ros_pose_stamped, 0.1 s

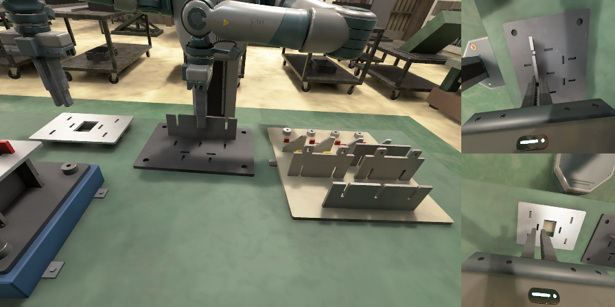R 508 -380 92, 0 0 -100, 1 100 0, 13. L 513 -9 49, 0 0 -100, 100 -4 0, 6. Camera 1072 50 358, -80 4 -60, 1 100 6
right_pose: {position: {x: 0.5082, y: -0.3804, z: 0.0920}, orientation: {x: -0.004, y: -1.000, z: -0.002, w: 0.000}}
right_gripper: {position: 0.0125}
left_pose: {position: {x: 0.5130, y: -0.0094, z: 0.0492}, orientation: {x: 0.722, y: 0.692, z: 0.000, w: 0.001}}
left_gripper: {position: 0.0059}

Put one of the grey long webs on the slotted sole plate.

right_pose: {position: {x: 0.5079, y: -0.3806, z: 0.0921}, orientation: {x: -0.004, y: -1.000, z: -0.001, w: 0.000}}
left_pose: {position: {x: 0.5132, y: -0.0099, z: 0.0482}, orientation: {x: 0.723, y: 0.691, z: 0.001, w: -0.001}}
left_gripper: {position: 0.0179}
